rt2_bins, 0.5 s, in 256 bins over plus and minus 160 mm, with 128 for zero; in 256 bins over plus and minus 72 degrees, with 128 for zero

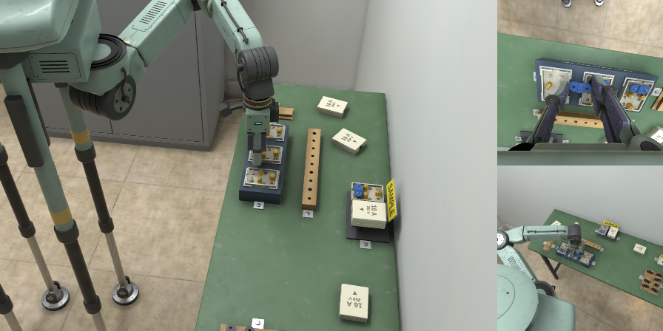R 567 -48 82, 0 1 -100, 4 100 1, 40. Base. Camera 502 -1036 993, 3 72 -70, 100 -4 1

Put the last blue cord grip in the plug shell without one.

0 120 97 128 128 128 128 177 128 128 128
